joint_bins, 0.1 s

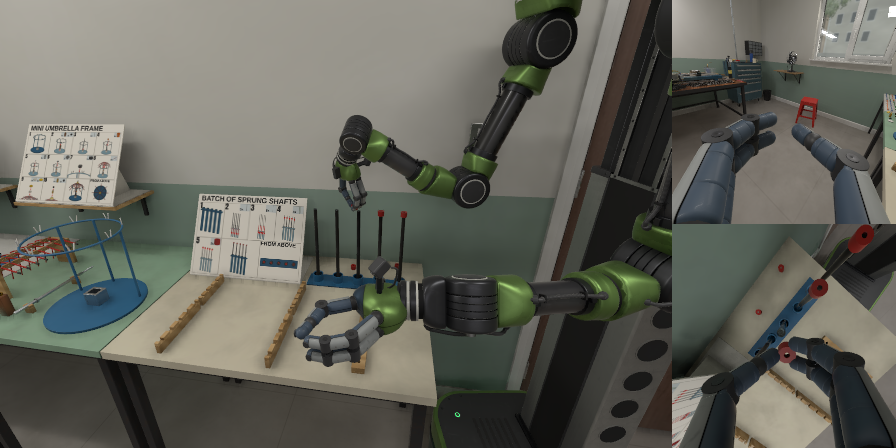R joints -5 14 108 -41 -104 -142, 521 -270 1019, -17 -12 -98, -58 82 0, 8, tips 0 -13 144, 12 14 146, -12 12 146. L joints 12 -13 109 66 -25 26, 604 332 1045, 87 49 -8, 49 -87 -3, 16, tips 0 17 146, 12 -16 147, -12 -16 146. Torso joints 699. Base. Camera 562 679 1364, 1 -92 -40, -100 -1 -2

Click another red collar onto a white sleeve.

127 130 123 125 126 125 0 128 128 128 128 128 128 128 128 128 128 128 128 128 128 128 33 128 128 128 128 128 128 128 128 128 128 128 128 128
